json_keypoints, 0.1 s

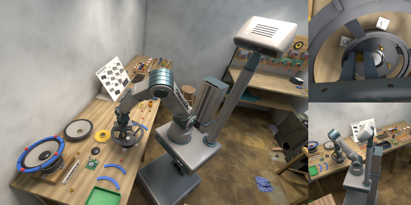R 364 -212 63, 0 0 -100, -90 44 0, 14. Base. Camera 630 359 848, -52 -59 -62, -80 59 10
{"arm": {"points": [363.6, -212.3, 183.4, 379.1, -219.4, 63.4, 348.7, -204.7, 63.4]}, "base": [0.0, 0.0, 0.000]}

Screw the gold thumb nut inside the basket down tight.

{"arm": {"points": [363.1, -213.3, 182.4, 368.3, -222.1, 62.4, 357.7, -205.2, 62.4]}}
